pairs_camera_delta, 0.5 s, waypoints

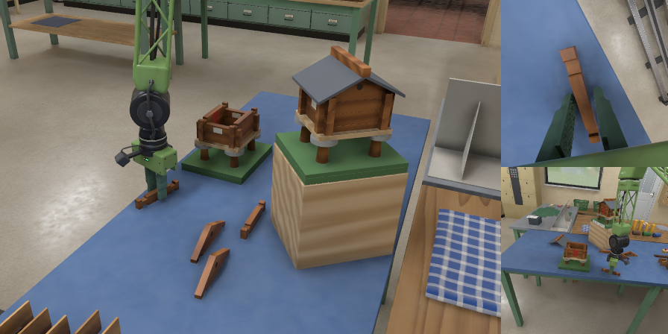R -229 72 1231, -3 87 49, -76 -33 55, 26. Base. Camera 676, 2 -87 -49

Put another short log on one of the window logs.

position x=+1 y=+3 z=+2 rotation rx=+0.0 ry=+0.1 rz=-0.1
